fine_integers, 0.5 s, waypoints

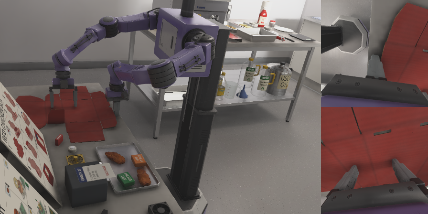R 604 5 859, 0 34 -94, -100 1 0, 93. L 377 100 852, -5 0 -100, 100 -1 -5, 0. Base. Camera 755 1462 1603, -36 -82 -44, -93 34 13
60371,522,85864,-20205,20436,3525,9332,37662,9979,85248,-22053,-21842,552,0,0,0,0

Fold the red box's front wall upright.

60294,770,84649,-20244,20408,3579,9400,39745,10018,88733,-22592,-22368,-604,0,-9,1,-3
